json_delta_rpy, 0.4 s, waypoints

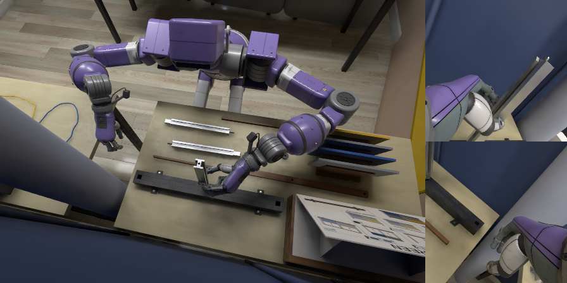R 483 -270 862, 0 0 -100, 99 16 0, 24, tips 15 27 124, 23 66 125, 6 67 125, -10 40 66. L 574 87 941, 5 -93 -37, -100 -6 -1, 19, tips 15 -31 123, 24 -65 125, 6 -65 125, -10 -38 58. Base. Camera 762 183 1657, -40 -13 -91, -22 97 -4

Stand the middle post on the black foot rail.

{"right": {"position": {"x": -0.3, "y": -0.1, "z": 0.2}, "thumb": {"thumb_x": -0.1, "thumb_y": 0.2, "thumb_z": -0.1}, "index": {"index_x": 0.0, "index_y": 0.8, "index_z": 0.0}, "middle": {"middle_x": 0.0, "middle_y": 0.4, "middle_z": 0.0}, "ring": {"ring_x": 0.0, "ring_y": -0.4, "ring_z": -0.8}}, "left": {"position": {"x": 1.2, "y": 0.2, "z": -1.2}, "rotation": {"roll": 0.3, "pitch": 0.6, "yaw": -4.6}, "grip": 0.04, "thumb": {"thumb_x": 1.5, "thumb_y": -17.2, "thumb_z": -5.9}, "index": {"index_x": -0.9, "index_y": 7.2, "index_z": -2.3}, "middle": {"middle_x": -0.6, "middle_y": 10.1, "middle_z": -4.1}, "ring": {"ring_x": 0.0, "ring_y": 0.1, "ring_z": 0.0}}}
